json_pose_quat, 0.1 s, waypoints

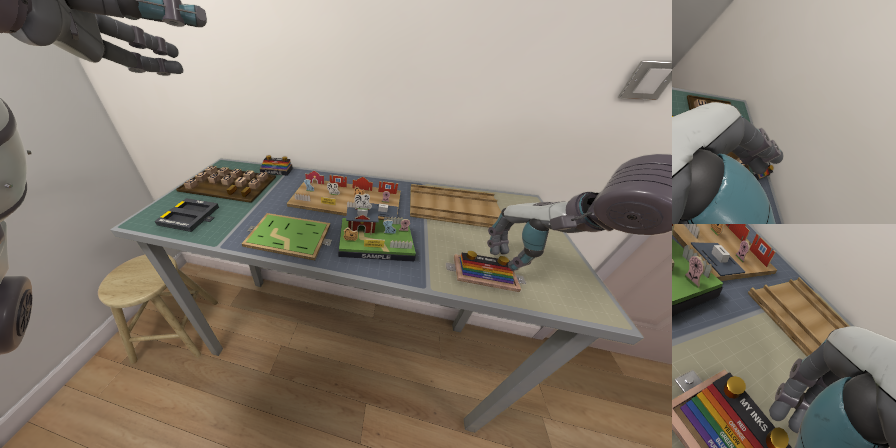R 697 -318 56, -1 -2 -100, 97 25 -2, 28, tips 22 34 153, 33 82 155, 9 82 155. L 657 299 446, 76 -62 -21, -54 -77 33, 119, tips 21 14 152, 30 -130 154, 6 -130 154. Base. Camera 250 12 454, 78 11 -62, 14 -99 0
{"right": {"position": [0.697, -0.318, 0.056], "rotation": [0.002, 0.612, 0.791, -0.013], "gripper": 0.028, "thumb": [0.022, 0.034, 0.153], "index": [0.033, 0.082, 0.155], "middle": [0.009, 0.082, 0.155]}, "left": {"position": [0.657, 0.299, 0.446], "rotation": [0.310, 0.766, -0.131, 0.548], "gripper": 0.119, "thumb": [0.021, 0.014, 0.152], "index": [0.030, -0.130, 0.154], "middle": [0.006, -0.130, 0.154]}, "base": [0.000, 0.000, 0.000]}

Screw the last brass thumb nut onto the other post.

{"right": {"position": [0.698, -0.319, 0.056], "rotation": [-0.003, 0.389, 0.921, -0.003], "index": [0.034, 0.082, 0.154]}, "left": {"position": [0.657, 0.300, 0.446], "thumb": [0.021, 0.013, 0.152]}}
